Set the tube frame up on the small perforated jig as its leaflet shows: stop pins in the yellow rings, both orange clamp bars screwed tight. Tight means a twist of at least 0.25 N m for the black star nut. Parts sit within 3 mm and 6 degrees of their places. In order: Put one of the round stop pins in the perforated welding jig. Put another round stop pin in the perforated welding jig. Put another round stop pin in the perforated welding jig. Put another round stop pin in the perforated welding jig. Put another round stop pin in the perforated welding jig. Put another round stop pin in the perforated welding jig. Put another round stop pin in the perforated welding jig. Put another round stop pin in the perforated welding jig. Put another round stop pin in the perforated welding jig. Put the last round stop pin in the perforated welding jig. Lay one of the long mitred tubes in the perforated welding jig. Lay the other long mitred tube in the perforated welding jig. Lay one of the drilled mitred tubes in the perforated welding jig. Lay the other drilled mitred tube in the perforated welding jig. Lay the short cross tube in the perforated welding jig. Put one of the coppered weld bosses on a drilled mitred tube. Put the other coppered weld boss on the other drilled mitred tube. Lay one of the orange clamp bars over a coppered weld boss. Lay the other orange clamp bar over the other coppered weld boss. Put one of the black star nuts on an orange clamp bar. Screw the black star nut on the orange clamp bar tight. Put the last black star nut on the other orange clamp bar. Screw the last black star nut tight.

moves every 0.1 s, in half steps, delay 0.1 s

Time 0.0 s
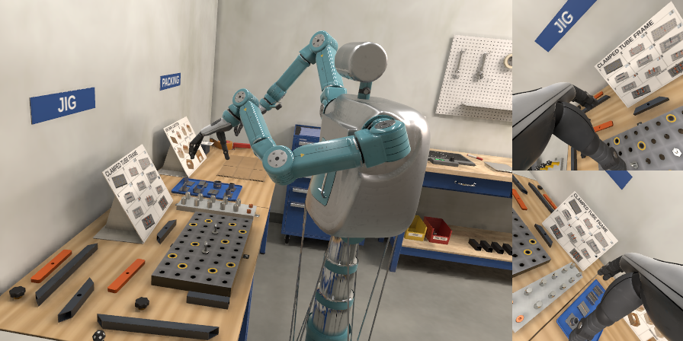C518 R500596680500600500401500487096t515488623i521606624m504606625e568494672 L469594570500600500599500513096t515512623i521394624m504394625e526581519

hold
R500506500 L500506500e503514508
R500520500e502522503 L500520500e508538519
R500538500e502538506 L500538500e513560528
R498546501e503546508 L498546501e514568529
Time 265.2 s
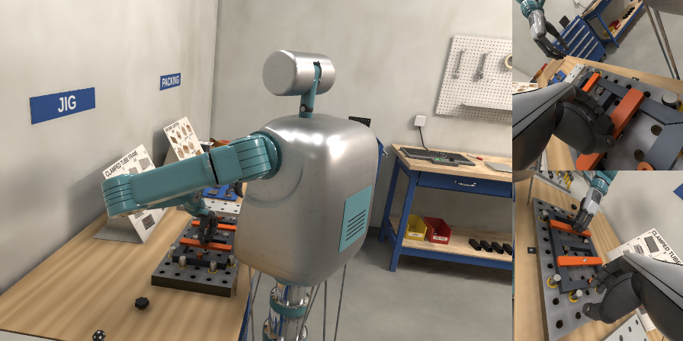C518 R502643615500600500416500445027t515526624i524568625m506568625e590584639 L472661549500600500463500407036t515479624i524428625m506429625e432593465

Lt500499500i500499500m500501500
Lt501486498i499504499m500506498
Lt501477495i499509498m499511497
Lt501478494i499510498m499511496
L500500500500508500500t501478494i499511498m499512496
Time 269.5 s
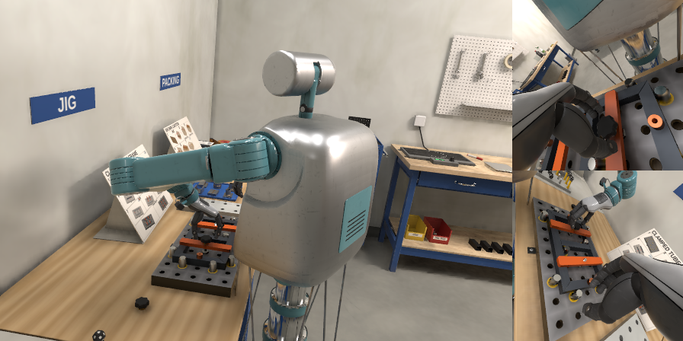C518 R502643615500600500416500445027t515526624i524568625m506568625e590584639 L472657549500600501406500466053t516488625i524420625m506419625e429586480

L500444500e492466496
L500456500
L500474500
hold
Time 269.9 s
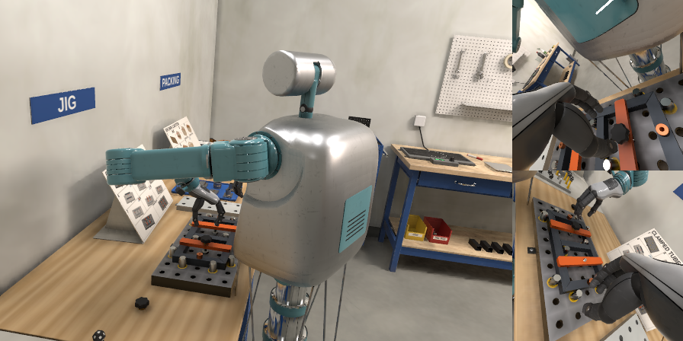C518 R502643615500600500416500445027t515526624i524568625m506568625e590584639 L472645549500600501406500466053t516488625i524420625m506419625e428579479

L500498500
hold
hold
B497503502
B489509508
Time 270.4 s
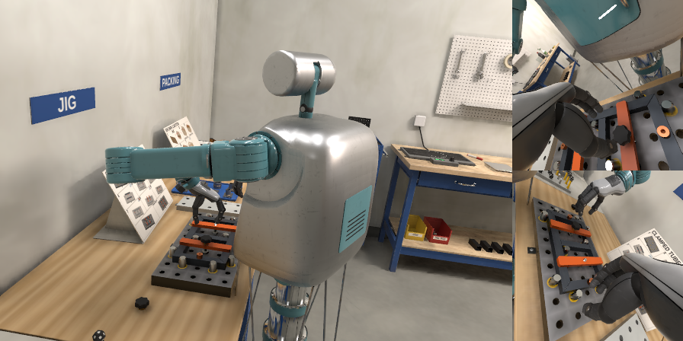C518 R502643615500600500416500445027t515526624i524568625m506568625e590584639 L472644549500600500406500466053t516488625i524420625m506419625e427579478

B480516515
B470523521
B462530527
B456535531
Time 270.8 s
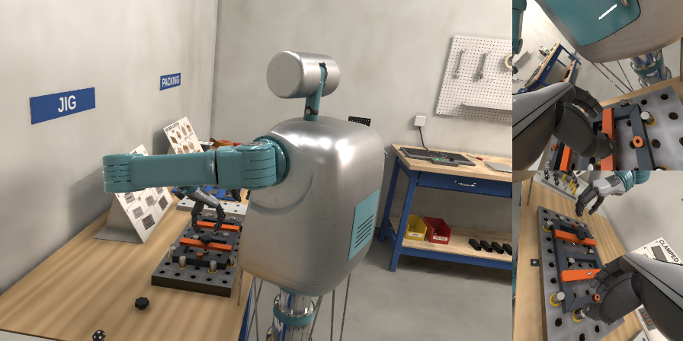C518 R500643604500600500419500442027t515526624i524568625m506568625e588584631 L473644537500600500407500462053t516488625i524420625m506419625e432579464

B453537534
B451538535
B450538535
B452537534
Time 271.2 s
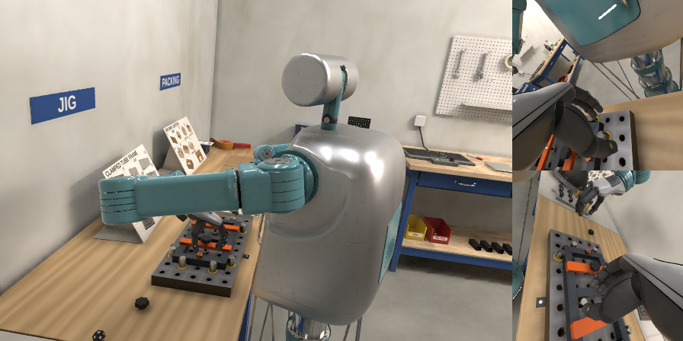C518 R499643574500600500425500434027t515526624i524568625m506568625e583584610 L479644504500600501412500453053t516488625i524420625m506419625e445579428

B457534532
B463529527
B470524521
B479517515
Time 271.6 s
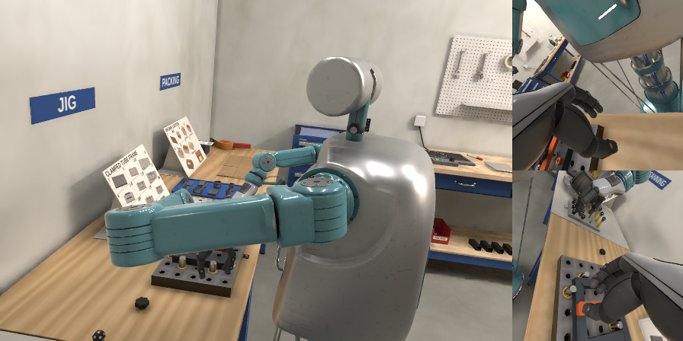C518 R501643542500600500432500426027t515526624i524568625m506568625e580584590 L488644471500600501417501444053t516488625i524420625m506419625e460579395

B489509509
hold
hold
hold
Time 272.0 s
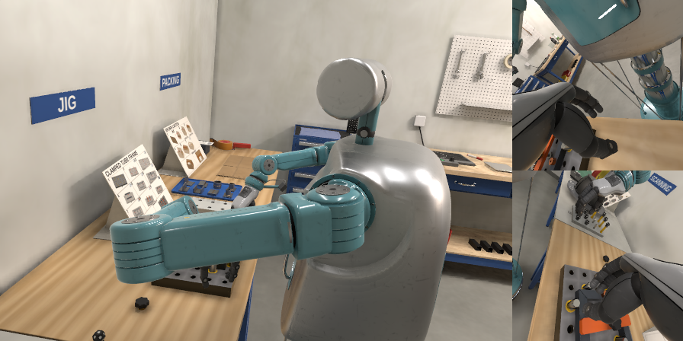C518 R501643536500600500434500425027t515526624i524568625m506568625e580584583 L490644464500600501418500442053t516488625i524420625m506419625e466579385

hold
hold
hold
hold
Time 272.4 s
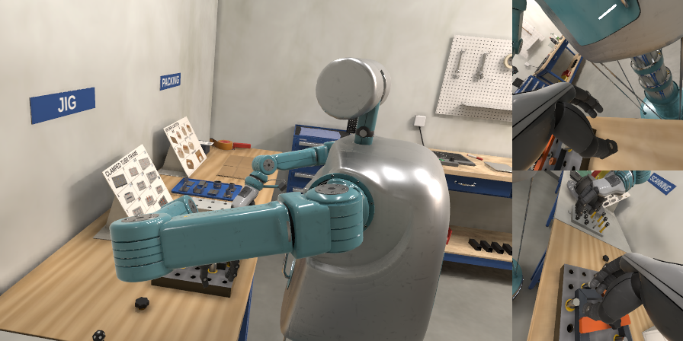C518 R501643537500600500434500425027t515526624i524568625m506568625e580584584 L490644465500600501418500442053t516488625i524420625m506419625e466579385

hold
hold
R480506482500504500500t500494500i500506500m500506500
R457514464500508500500t500489500i500512500m500511500
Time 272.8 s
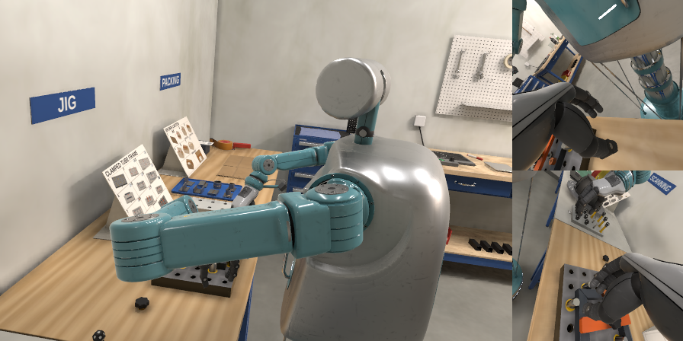C518 R501643537500600500434500425027t515526624i524568625m506568625e580584584 L490644465500600501418500442053t516488625i524420625m506419625e466579385

R437522447500512500500t500485500i500515500m500515500
R427524437500514500500
R421526431501516502500
R420526430501516502500
